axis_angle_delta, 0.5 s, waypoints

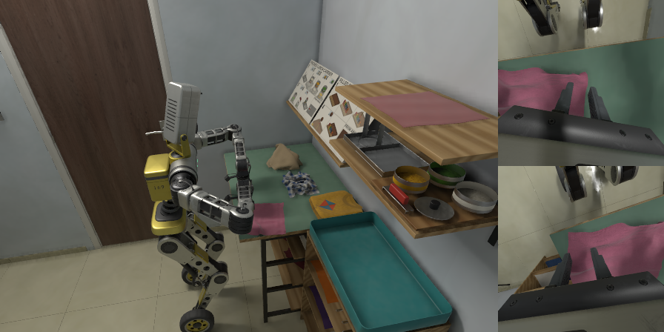R 314 -150 842, 0 0 -100, 9 100 0, 36. L 334 39 841, 0 0 -100, 36 93 0, 29. Base. Camera 199 -1208 1826, 12 84 -53, 99 -17 -5

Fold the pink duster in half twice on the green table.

right position: -0.1 0.2 0.2; rotation: 0.00 -0.01 -1.00 4.8; gripper: 3.3
left position: -0.1 -0.1 0.3; rotation: 0.00 -0.01 1.00 6.1; gripper: 3.2
base: 0.0 0.0 0.0
